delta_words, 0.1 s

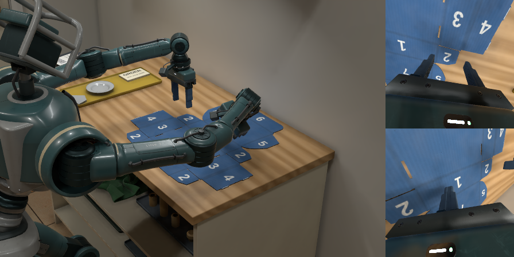R 94 927 1585, -34 82 46, -48 -57 67, 0. L -38 886 1749, 3 100 -5, -58 6 81, 71. Base. Camera 964, 0 50 87, 100 0 0

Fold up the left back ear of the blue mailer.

R right 1 down 24 away 2 cw 1 L right 9 down 33 away 5 cw 1 B500500500
